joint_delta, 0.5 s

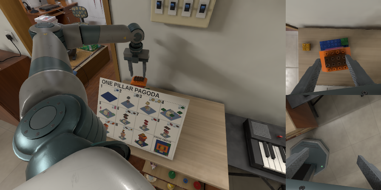R joints 102 61 -84 132 -75 98 -108, 432 -293 1104, 0 0 -100, 0 -100 0, 128. L joints 101 86 -107 103 -97 81 -120, 491 619 968, 9 8 -99, 67 -74 0, 65. Torso joints 741. Base. Head 52 45. Camera 104 66 1469, 43 56 -71, 79 -61 0

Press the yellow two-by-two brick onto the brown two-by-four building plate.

R499500500499499500499500 L454536501343558472276482 B500500500 E500500
